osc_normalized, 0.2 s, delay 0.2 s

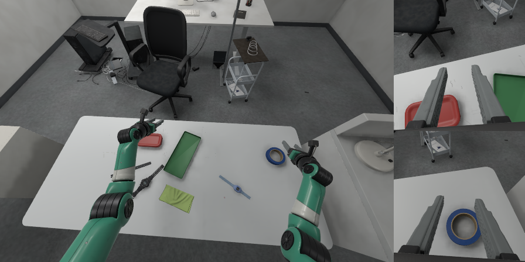R 556 -449 212, 74 -20 -65, -26 -96 0, 48. L 631 254 231, 73 -10 -67, -13 -99 0, 38. Base. Head 5 62. Camera 264 6 841, 46 4 -89, 9 -100 0

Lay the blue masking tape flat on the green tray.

[0.000, 0.000, -0.112, 0.000, 0.000, 0.000, -0.20, 0.000, 0.000, -0.112, 0.000, 0.000, 0.000, 0.06, 0.000, 0.000, 0.000, 0.000, 0.000]
